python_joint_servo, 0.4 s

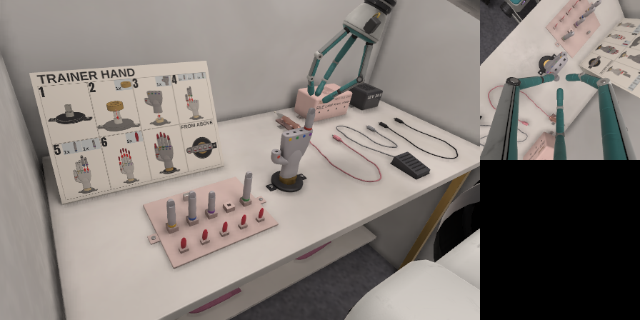R joints 122 78 -90 110 115 -92 23, 535 -367 262, 16 35 -93, 95 20 23, 28, tips 0 -20 200, 18 11 200, -18 10 199. Torso joints 256. Camera 68 182 525, 67 -48 -56, -54 -84 8
arm.servo_j([2.136, 1.360, -1.573, 1.923, 2.007, -1.602, 0.406])
arm.gripper.move(0.028)
arm.move_thumb(0.000, -0.020, 0.200)
arm.move_index(0.018, 0.011, 0.200)
arm.move_middle(-0.018, 0.010, 0.199)
torso.move(0.256)

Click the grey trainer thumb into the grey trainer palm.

arm.servo_j([2.160, 1.137, -1.650, 1.917, 1.874, -1.823, 0.315])
arm.move_thumb(0.000, -0.021, 0.200)
arm.move_index(0.017, 0.011, 0.199)
arm.move_middle(-0.018, 0.011, 0.199)
torso.move(0.255)
